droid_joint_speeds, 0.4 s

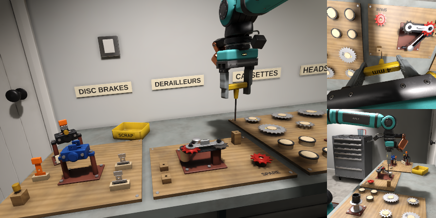R joints 13 -6 102 0 84 -15, 578 -118 1003, 0 0 -100, -3 100 0, 75. Camera 175 264 1108, 91 -33 -26, -36 -93 -8

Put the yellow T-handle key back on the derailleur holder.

[0.02, 0.02, 0.10, -0.01, -0.12, 0.26, 0.41]
